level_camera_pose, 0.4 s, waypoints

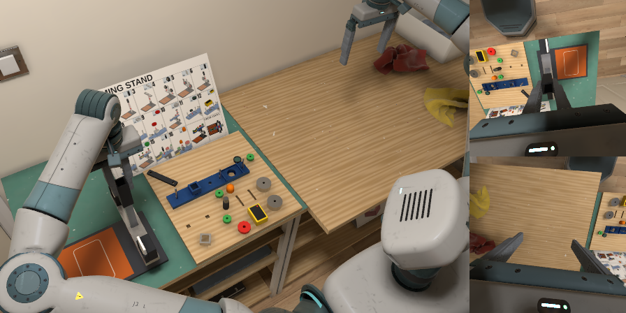R 400 775 1062, 0 100 0, -90 0 -44, 128. L -256 839 607, 0 100 1, -85 0 -53, 27. Camera 1123, 1 76 64, 100 -2 0
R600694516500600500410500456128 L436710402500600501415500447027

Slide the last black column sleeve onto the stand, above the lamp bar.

L436728402500600500415500447000
